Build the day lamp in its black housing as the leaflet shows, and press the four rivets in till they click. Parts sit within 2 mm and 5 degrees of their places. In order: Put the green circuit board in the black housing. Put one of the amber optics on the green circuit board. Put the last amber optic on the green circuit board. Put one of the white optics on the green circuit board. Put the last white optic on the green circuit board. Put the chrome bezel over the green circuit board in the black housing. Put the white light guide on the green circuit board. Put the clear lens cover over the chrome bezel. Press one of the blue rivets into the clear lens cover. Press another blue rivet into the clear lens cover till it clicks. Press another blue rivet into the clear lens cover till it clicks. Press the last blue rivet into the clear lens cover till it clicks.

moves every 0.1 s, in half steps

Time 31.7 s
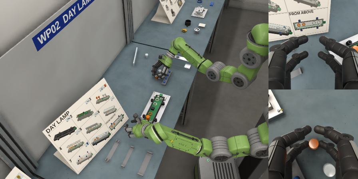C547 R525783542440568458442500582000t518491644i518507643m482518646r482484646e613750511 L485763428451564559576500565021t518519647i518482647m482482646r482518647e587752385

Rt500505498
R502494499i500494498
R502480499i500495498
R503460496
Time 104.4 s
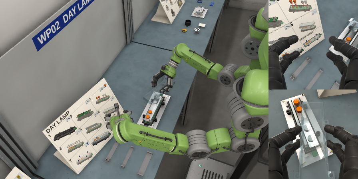C547 R526764495448569450431500572043t518470646i518530647m482534647r482466647e616722474 L470732421481565574597500525060t518538647i518462647m482462646r482538646e555718373

R464500409498460501500m500474492r500526492
R462504410498460501500m500473492r500527492
R465518415500462500500r500528492
R469534424501466502500m500472492
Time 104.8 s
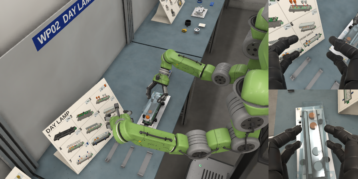C547 R519765476464568437413500550043t518470646i518530647m482534647r482466647e607721476 L470732421481565574597500525060t518538647i518462647m482462646r482538646e555718373

R482542453499480503500m500471491r500529491
R495542480498492501500
R503526496m500470491r500530491
Rm500469490r500531490
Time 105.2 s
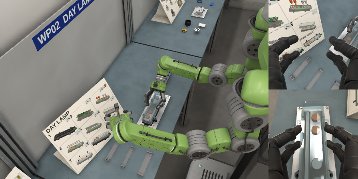C547 R516773470470568433409500541043t518470646i518530647m482534647r482466647e603723476 L470732421481565574597500525060t518538647i518462647m482462646r482538646e555718373

hold
Rm500468490r500532490
Rm500468489r500533489
R502500499m500467489
R502502499502500499500m500466489r500534489
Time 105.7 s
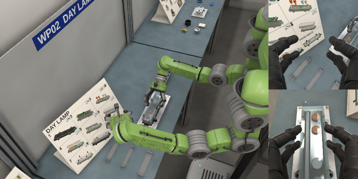C547 R516773470470568433409500542043t518470646i518530647m482534647r482466647e603723476 L470732421481564574597500525060t518538647i518462647m482462646r482538646e555718373

Rm500466488r500534488
R502500499502502499500m500465488r500535488
R503502501r500536487
R503504501m500464487
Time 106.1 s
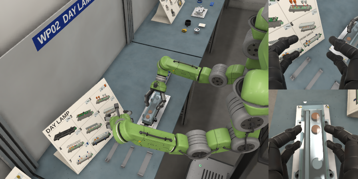C547 R516774470470569434409500542043t518470646i518530647m482534647r482466647e604723476 L470732421481564574597500525060t518538647i518462647m482462646r482538646e555718373

R503504501r500537487
R502504499m500463487r500537486
R502504499m500462486r500538486
hold
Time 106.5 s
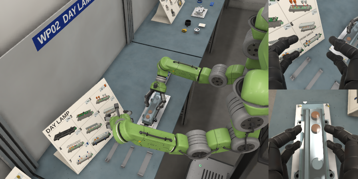C547 R516775470470569434409500542043t518470646i518530647m482534647r482466647e603723476 L470732421481565574597500525060t518538647i518462647m482462646r482538646e555718373

R503500501m500461486r500539486
Rm500461485r500539485
Rm500460485r500540485
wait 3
R504498500
hold
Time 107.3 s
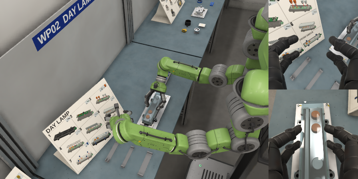C547 R516776470469569434409500542043t518470646i518530647m482534647r482466647e604723476 L470732421481564574597500525060t518538647i518462647m482462646r482538646e555718373

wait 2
Rt500493500i500507500m500465487r500535487
Rt500488500i500512500m500471490r500529490
Rt500486500i500514500m500475492r500524492
Rt500491500m500477493r500522493
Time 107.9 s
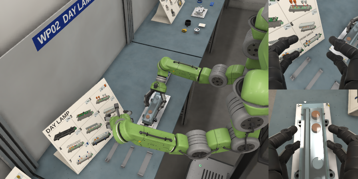C547 R516776470469569434409500542065t518459647i518540647m482534647r482466646e604723476 L470732421481564574597500525060t518538647i518462647m482462646r482538646e555718373

Rm500479494r500521494
Rm500481494r500519495
Rm500483495r500517495
Rm500485496r500515496
Rm500487497r500513497
Rm500489497r500511497
Rm500490498r500509498
Rm500492499r500507499
Rm500494499r500505499
Rm500496500r500503500
Rm500498500r500502500
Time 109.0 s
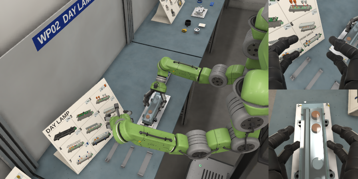C547 R516776470469569434409500542074t518455647i518545647m482535646r482465646e604723476 L470732421481564574597500525060t518538647i518462647m482462646r482538646e555718373

Rm500499500r500500501
Rm500501500r500498500
Rm500503500r500497500
Rm500504500r500496500
Rm500506501r500494501
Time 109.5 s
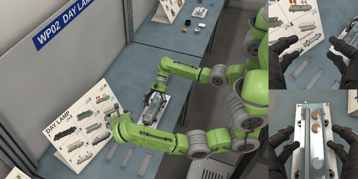C547 R516776470469569434409500542074t518455647i518545647m482538646r482461646e604723476 L470732421481564574597500525060t518538647i518462647m482462646r482538646e555718373

Rm500507501r500494501
hold
Rm500503500
hold
hold
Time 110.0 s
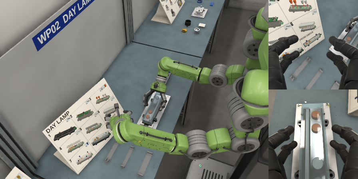C547 R517776470469569434409500542074t518455647i518545647m482545647r482456647e604723476 L470732421481564574597500525060t518538647i518462647m482462646r482538646e555718373

R504480503503498501500
R506462508504496500500t500503500i500497500m500497500r500502500e497494504 Le498498501
R513458527513490499500t500509500i500492500m500492500r500508500
R519468546520482500500t500512500i500488500m500488500r500511500
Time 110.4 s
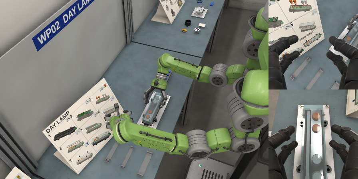C547 R518770473472572436408499539067t518459647i518542647m482542647r482458647e604722476 L470732421481564574597500525060t518538647i518462647m482462646r482538646e555718373

R524480557526476499500t500512500i500488500m500488500r500512500
R526492561528474498500t500512500i500488500m500488500r500512500
R529498562528474498500t500512500i500488500m500488500r500513500
R528500560528474498500t500505500i500495500m500495500r500505499
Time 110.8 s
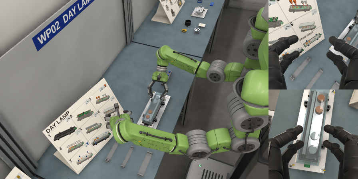C547 R523768486482583447403493522036t518475647i518527647m482527647r482473647e601718479 L470732421481565574597500525060t518538647i518462647m482462646r482538646e555718373

R529502562530474497500t500505499i500492498m500492498r500508498
R529502562530474497500t500502500i500498500m500497500r500503500
R531502561528476498500t500502500i500498500m500497500r500502500
R528502560529476500500t500507498i500491497m500491497r500509497
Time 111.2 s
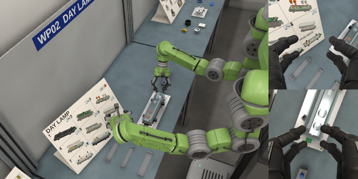C547 R529769499491592462400492502027t518479646i518522646m482522646r482478647e599717481 L470732421481564574597500525060t518538647i518462647m482462646r482538646e555718373

R529504562530474499500t500501500i500499500m500499500r500501500
R531506561530474497500t500504499i500494499m500494499r500507499
R531508563530476497500t500498501i500502502m500502502r500498502
R531510561528476498500m500502501r500498501
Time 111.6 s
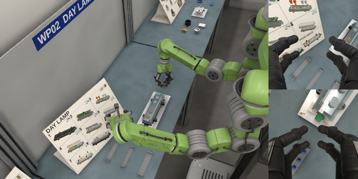C547 R535771513497598481402494482018t518483646i518517645m482517646r482484646e600720482 L470732421481564574597500525060t518538647i518462647m482462646r482538646e555718373

R530516559528476498500
R528524555526478499500
R521534541520484500500
R511538524513490500500
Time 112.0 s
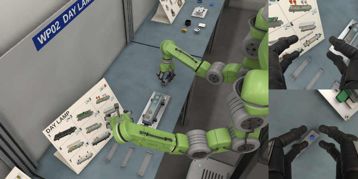C547 R540776524500600498406499467022t518481646i518519647m482519646r482481647e602725482 L470732421481565574597500525060t518538647i518462647m482462646r482538646e555718373

R504526509
hold
hold
hold
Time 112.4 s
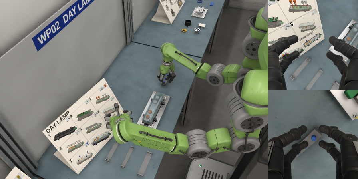C547 R540779526500600500406500465022t518481646i518519647m482519646r482481647e603727481 L470732421481565574597500525060t518538647i518462647m482462646r482538646e555718373

hold
R502510499
R501522497
R503524496
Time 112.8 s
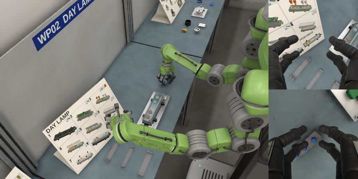C547 R540781526500600501406500465022t518481646i518519647m482519646r482481647e603728481 L470732421481564574597500525060t518538647i518462647m482462646r482538646e555718373

R502520499t500502500i500497500m500497500r500503500
R502512499500500500500t500504500i500495500m500495500r500505500
R502506499t500504500i500495500r500505500
Rt500504500i500495500m500495500r500505500
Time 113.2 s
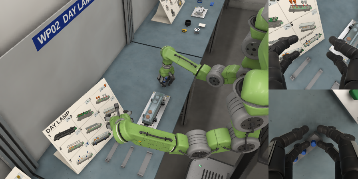C547 R540785526500600500406500465014t518485646i518515647m482515646r482485647e603728481 L470732421481565574597500525060t518538647i518462647m482462646r482538646e555718373

Rt500504500i500495500m500495500r500505500
R502500499t500504500i500495500m500495500r500505500
Rt500504500i500495500m500499500r500501500
Rt500504501i500495500
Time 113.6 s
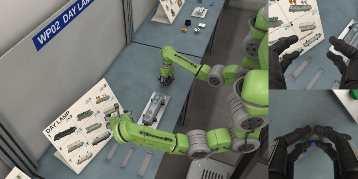C547 R540784526500600501406500465003t518490646i518509647m482513647r482487647e603728481 L470732421481564574597500525060t518538647i518462647m482462646r482538646e555718373

Rt500504500i500494499m500500499r500500499
Rt500505500i500496500
Rt500502499i500497499m500495499r500505499
Rt500505497i500492496m500490497r500510497
R502496499t500508495i500487493m500485494r500515494
R502482499t500509495i500486492m500484493r500516493
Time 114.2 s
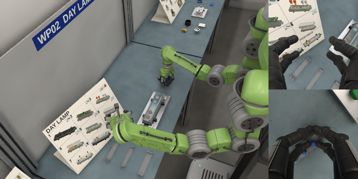C547 R540784526500600500406500465000t518493646i518505646m482512647r482488647e603728481 L470732421481564574597500525060t518538647i518462647m482462646r482538646e555718373

R502462499i500487493
R502438495500498500500
R499420483500496500500e492480502 Le498498501
R493426452500486500500e495484489
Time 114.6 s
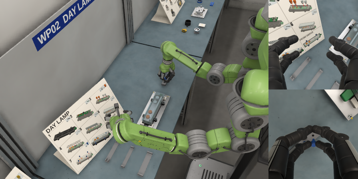C547 R540773524500600501407500464000t518493646i518504646m482512646r482489646e603725480 L470732421481565574597500525060t518538647i518462647m482462646r482538646e555718373

R488448422499476498500
R485474401499472498500
R483490393497470499500
R481496389497468499500
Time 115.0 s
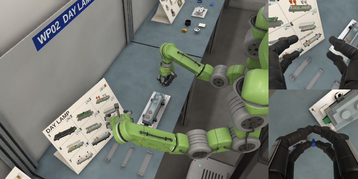C547 R538766508500600501414500450000t518493646i518504646m482512646r482489646e605724474 L470732421481564574597500525060t518538647i518462647m482462646r482538646e555717373

R482498391498468501500
R483500393498468501500
R483500393497466499500
R482500391499466498500e491504476 Le498498501
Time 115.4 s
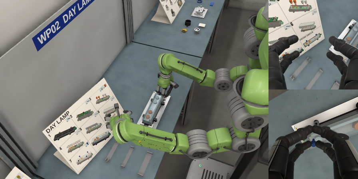C547 R533766483500600501430500429000t518493646i518504646m482512646r482489646e606723467 L470732421481565574597500525060t518538647i518462647m482462646r482538646e555717373

R480500392498468501500
R479502393498468501500
R479506395498468501500
R478522406498472501500
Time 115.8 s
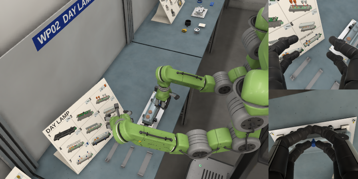C547 R529766463500600501446501416000t518493646i518504646m482512646r482489646e603724462 L470732421481565574597500525060t518538647i518462647m482462646r482538646e555717373

R477538427498476501500
R481544460
R488540488498494501500
R495524503
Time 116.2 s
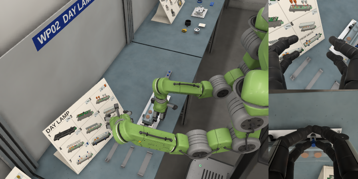C547 R525775451500600501458501409000t518493646i518504646m482512646r482489646e600727459 L470732421481564574597500525060t518538647i518462647m482462646r482538646e555717373

R500508504
hold
hold
hold
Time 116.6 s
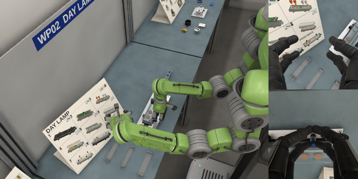C547 R524776451500600500458500409000t518493646i518504646m482512646r482489646e600727459 L470732421481564574597500525060t518538647i518462647m482462646r482538646e555717373

hold
R501502502
R501502502501500502500
R502502504502500504500
